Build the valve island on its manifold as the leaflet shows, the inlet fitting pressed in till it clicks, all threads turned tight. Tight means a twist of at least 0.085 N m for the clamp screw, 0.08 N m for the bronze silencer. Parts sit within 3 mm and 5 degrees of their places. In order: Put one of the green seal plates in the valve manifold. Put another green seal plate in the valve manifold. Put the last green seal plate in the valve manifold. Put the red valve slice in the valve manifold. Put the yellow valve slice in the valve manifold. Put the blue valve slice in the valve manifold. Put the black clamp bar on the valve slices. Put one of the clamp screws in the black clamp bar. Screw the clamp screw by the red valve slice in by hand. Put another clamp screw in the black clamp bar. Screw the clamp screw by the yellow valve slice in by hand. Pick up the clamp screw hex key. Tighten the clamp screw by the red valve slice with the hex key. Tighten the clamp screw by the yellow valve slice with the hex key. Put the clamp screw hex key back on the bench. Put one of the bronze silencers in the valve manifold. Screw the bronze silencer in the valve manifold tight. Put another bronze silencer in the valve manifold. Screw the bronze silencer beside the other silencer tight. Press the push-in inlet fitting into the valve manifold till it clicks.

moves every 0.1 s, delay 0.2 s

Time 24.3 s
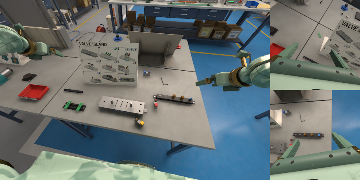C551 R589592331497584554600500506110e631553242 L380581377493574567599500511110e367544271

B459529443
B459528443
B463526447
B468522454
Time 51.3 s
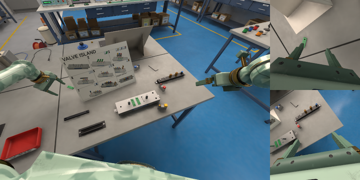C551 R589592331497584554600500505110e631553242 L375630359518596523492525404074e374560276

L503498517497465481500
L503498517499465480500
L503498518501465480500
L502498518504466480500
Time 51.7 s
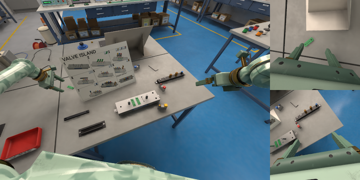C551 R589592331497584554600500505110e631553242 L377630366528591530540517410074e377562281

L500497519507467481500
L499499520510467482500
L499502519511468483500e495506486
L499510513509477489500
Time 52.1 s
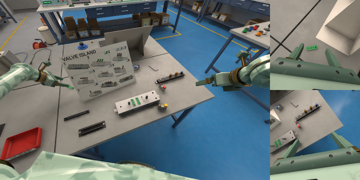C551 R589592331497584554600500505110e631553242 L377629374533579552581505441074e377565278

L499517506505488495500
L499514502503495499500
L500505500
hold
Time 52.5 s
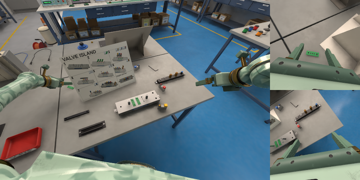C551 R589592331497584554600500505110e631553242 L377634378527570566593499462074e378569276

hold
L500509498500501500500
L500518497
L500522497
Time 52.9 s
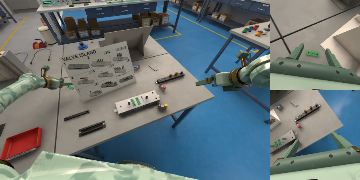C551 R589592332497584554600500505110e631553242 L377637377528570566592500461074e378570276

L500520499
L500516499
L500512500
hold
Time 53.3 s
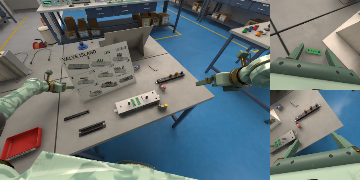C551 R589592331497584554600500505110e631553242 L376645377528570566592500461074e383575279

L500502500
hold
hold
L500500500500500500471
hold
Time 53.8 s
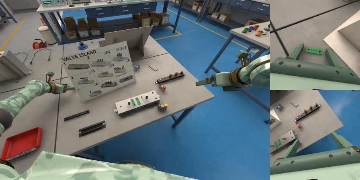C551 R589592332497584554600500505110e631553242 L377646377528570566592500461074e385576280

hold
hold
hold
hold
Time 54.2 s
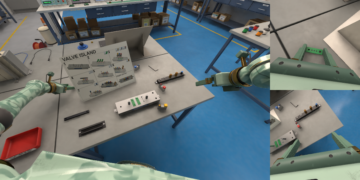C551 R589592331497584554600500505110e631553242 L377646377528570566592500461055e385577280

L500497500
L499484500
L499469499
L500457498
L501450498499501500500
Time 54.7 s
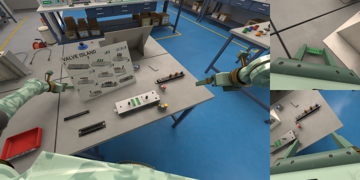C551 R589592331497584554600500505110e631553242 L376638377527570566592500462055e381573277

L501449496497505502500
L500452492495511505500
L499466485493521510500
L498481479490530515500
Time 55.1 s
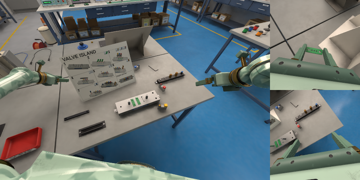C551 R589592332497584554600500505110e631553242 L377618374530575560588503452055e372560273

L497494477490533519500
L496499477492534520500
L495501477496534521500
L494501478498534522500
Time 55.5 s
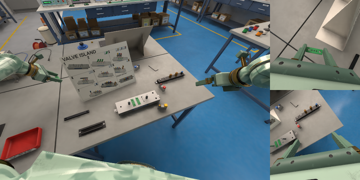C551 R589592331497584554600500505110e631553242 L375616366530587538559514421055e371556275

L494501478501535521500
L494500479502536519500
L494500480503536517500
L493500481502536515500
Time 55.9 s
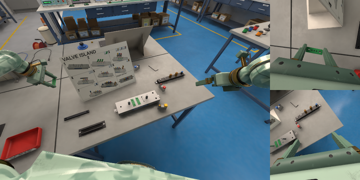C551 R589592331497584554600500505110e631553242 L373616357518595527507526404055e369553271

L492500480501538513500
L493500481499538511500
L493500481498538511500
L492500482496538512500
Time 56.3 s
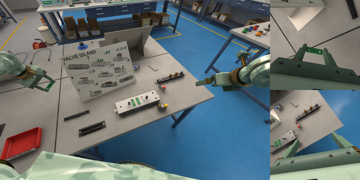C551 R589592332497584554600500505110e631553242 L370616349512597521453524415055e366550267

L490501483495538513500
L490500484494537513500
L489500484493536514500
L488500485494536516500
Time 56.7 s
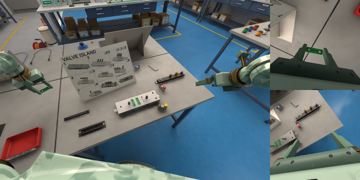C551 R589592331497584554600500505110e631553242 L366617342503599511412508453055e366548265

L489500487495536515500
L490499488495537513500
L490499489495537511500
L491499491495535510500
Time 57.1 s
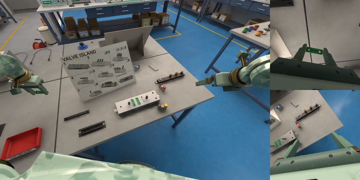C551 R589592332497584554600500505110e631553242 L361617337485599507401485505055e364546263

L495499494496522506500
hold
hold
L500500500500500500500
